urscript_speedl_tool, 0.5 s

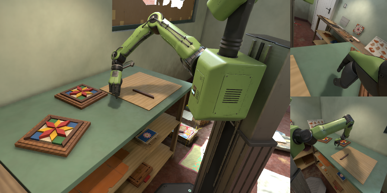R -112 505 942, 7 99 -8, -13 -7 -99, 12, tips 15 28 124, 15 66 125, 7 44 74, -10 40 66. Base. Camera 572, 4 47 88, 100 -9 0

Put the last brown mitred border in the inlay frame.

speedl(in_tool([0.000, 0.000, 0.000, 0.00, 0.00, 0.00]), a=5)
rq_move(223)
set_thumb([0.000, 0.000, 0.000])
set_index([0.000, 0.000, 0.000])
set_middle([0.000, 0.000, 0.000])
set_ring([0.000, 0.000, 0.000])
set_base([0.000, 0.000, -0.534])
